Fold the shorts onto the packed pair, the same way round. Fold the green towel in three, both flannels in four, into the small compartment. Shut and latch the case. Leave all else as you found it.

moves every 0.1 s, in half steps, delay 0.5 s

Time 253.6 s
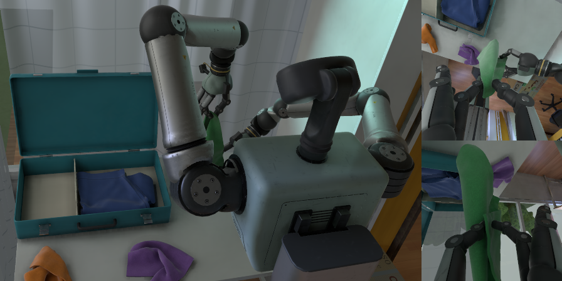C536 R537742548436564458555500416000t500488643i523586642m500506644r477581643e646662541 L524687542500600500586500550000t500509645i523417643m500492647r477422645e485595477

R508492502503502495500 L501498498501494498500
R510490503504502495500 L498498499501492498500
R513488504505502494500 L497498501501488498500
R517486506504502491500 L499498502503486499500
R520482510505504489500 L499498502503482499500
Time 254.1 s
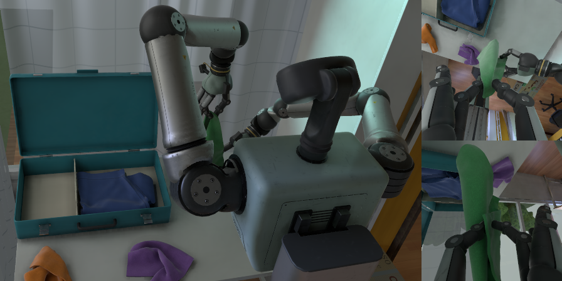C536 R537742548436564458554500416000t500488643i523587642m500506644r477578645e646662541 L524687542500600500586500551000t500509645i523417643m500492647r477422645e485595477

R522480510505504489500 L499498502501480498500
R523476511506504487500e501464498 L498498504502478496500
R527472513508506488500e507460495 L499498506504476497500
R531468515510506485500 L499498506504472497500
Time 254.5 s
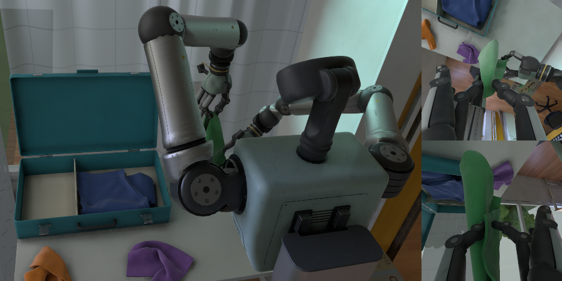C536 R540741549438568461553500415000t500488643i523587642m500506644r477578645e648659541 L524687543501600500583499556000t500509645i523417643m500492647r477422645e484596477

R532468516509506482500 L501498507502472496500
R530462516509506482500 L500496509502470496500
R532464516508506484500 L500498509504470497500
R532462517510506485500 L500498509504470497500
